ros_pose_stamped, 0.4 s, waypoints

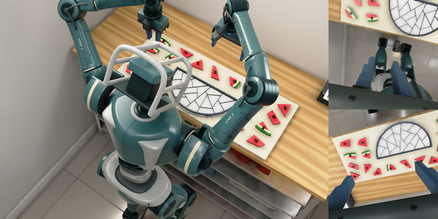R 405 -97 426, 0 0 -100, 0 100 0, 110. L 307 173 407, 0 0 -100, 0 -100 0, 30. Base. Camera -519 -471 1521, 44 32 -84, 58 -81 0
right_pose: {position: {x: 0.4051, y: -0.0969, z: 0.4264}, orientation: {x: 0.000, y: -1.000, z: 0.000, w: 0.000}}
right_gripper: {position: 0.1100}
left_pose: {position: {x: 0.3072, y: 0.1727, z: 0.4073}, orientation: {x: -1.000, y: -0.001, z: -0.001, w: 0.000}}
left_gripper: {position: 0.0296}
base: {forward: 0.0000, left: 0.0000, turn_left: 0.000}

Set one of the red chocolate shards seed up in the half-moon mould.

right_pose: {position: {x: 0.4053, y: -0.0966, z: 0.4264}, orientation: {x: 0.000, y: -1.000, z: 0.000, w: 0.000}}
left_pose: {position: {x: 0.3339, y: 0.2070, z: 0.2725}, orientation: {x: -0.998, y: -0.065, z: 0.003, w: -0.003}}
